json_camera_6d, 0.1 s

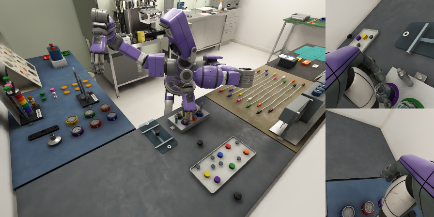R -285 -210 815, -1 77 64, -5 64 -77, 96, tips 15 -12 123, 21 106 124, 4 106 125, -13 107 122. L 123 52 894, -2 77 64, -17 -63 75, 34, tips 15 -23 124, 24 -72 126, 6 -72 125, -10 -42 58. Base. Camera 672, 1 -77 -64
{"right": {"position": [-0.285, -0.210, 0.815], "rotation": [0.999, 0.042, -0.034, -0.053, 0.641, -0.766], "gripper": 0.096, "thumb": [0.015, -0.012, 0.123], "index": [0.021, 0.106, 0.124], "middle": [0.004, 0.106, 0.125], "ring": [-0.013, 0.107, 0.122]}, "left": {"position": [0.123, 0.052, 0.894], "rotation": [-0.985, 0.099, -0.142, -0.172, -0.634, 0.754], "gripper": 0.034, "thumb": [0.015, -0.023, 0.124], "index": [0.024, -0.072, 0.126], "middle": [0.006, -0.072, 0.125], "ring": [-0.010, -0.042, 0.058]}, "base": [0.000, 0.000, 0.000]}

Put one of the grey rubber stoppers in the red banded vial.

{"right": {"position": [-0.285, -0.210, 0.815], "rotation": [0.999, 0.042, -0.035, -0.054, 0.641, -0.766], "gripper": 0.096, "thumb": [0.015, -0.012, 0.123], "index": [0.021, 0.106, 0.124], "middle": [0.004, 0.106, 0.125], "ring": [-0.013, 0.107, 0.122]}, "left": {"position": [0.134, 0.036, 0.859], "rotation": [-0.985, 0.099, -0.142, -0.172, -0.633, 0.754], "gripper": 0.038, "thumb": [0.015, -0.020, 0.124], "index": [0.024, -0.073, 0.126], "middle": [0.006, -0.073, 0.125], "ring": [-0.010, -0.041, 0.063]}, "base": [0.000, 0.000, 0.000]}
